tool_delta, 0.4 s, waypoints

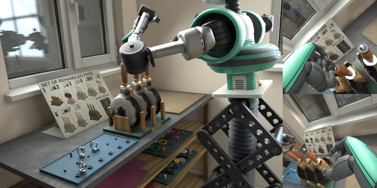R 187 107 1472, -50 47 -72, -82 0 57, 21, tips 14 22 125, 15 72 126, 6 43 74, -10 40 66, -22 39 59. L -44 130 1274, -1 100 -1, 77 0 -63, 13, tips 17 -27 107, 17 -65 108, 6 -45 63, -10 -43 56, -22 -42 51. Base. Camera 490, -1 25 97, 100 6 0

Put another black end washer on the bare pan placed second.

R500500500t500500500i500500500m500500500r500500500l500501500 L500501503498501499487t500496498i500506498m500500500r500501500l500500500 B500500500
